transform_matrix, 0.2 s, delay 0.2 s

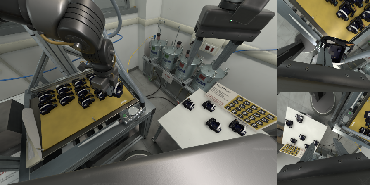R 330 -239 1307, 0 0 -100, 42 91 0, 62. L 425 76 1118, 4 7 -100, 85 -53 0, 2. Base. Head -10 51. Camera 125 -13 1466, 62 -10 -78, -17 -99 0
right matrix: -0.907 0.421 -0.003 0.330 0.421 0.907 -0.001 -0.239 0.002 -0.002 -1.000 1.307; gripper: 0.062
left matrix: 0.524 0.851 0.044 0.425 0.848 -0.526 0.069 0.076 0.082 0.001 -0.997 1.118; gripper: 0.002
base: 0.000 0.000 0.000
head: -0.166 0.895

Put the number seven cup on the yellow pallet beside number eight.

left matrix: 0.576 0.816 0.048 0.433 0.814 -0.578 0.067 0.118 0.082 0.001 -0.997 1.102; gripper: 0.000
base: 0.000 0.000 -0.001
head: -0.168 0.894
